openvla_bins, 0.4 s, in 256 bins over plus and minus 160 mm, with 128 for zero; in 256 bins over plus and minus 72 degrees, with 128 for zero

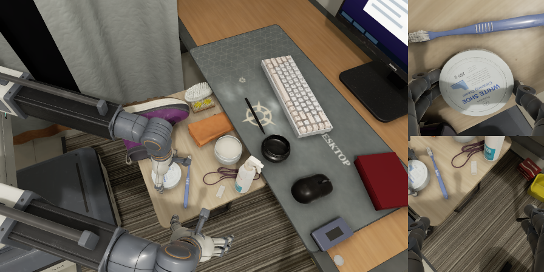R -6 235 678, 18 7 98, 92 34 -19, 126, tips 0 -73 146, 12 72 146, -12 72 147. L -121 122 882, -2 52 86, -23 83 -51, 92, tips 0 56 145, 12 -53 147, -12 -53 147. Camera 1394, 2 -52 -85

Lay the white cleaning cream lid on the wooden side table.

128 128 128 128 128 128 255 128 128 128 128 128 128 128 128 128 128 113 103 128 129 128 238 128 137 128 128 118 128 128 119 128
